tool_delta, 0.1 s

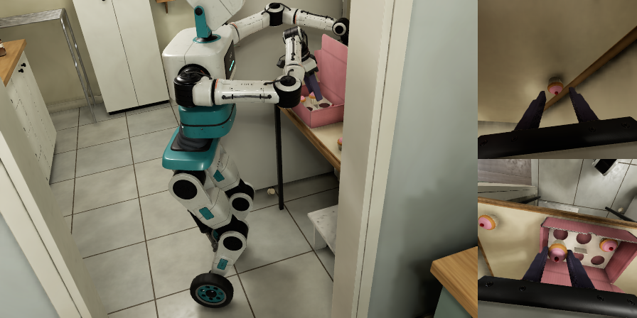R 241 695 1446, 33 94 3, -29 7 95, 43. L 528 724 1650, 54 81 -22, 47 -7 88, 55. Base. Camera 1679, -5 56 83, 100 9 0

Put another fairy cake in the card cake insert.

R500500500500500500499 L491494511500500501500 B500500500
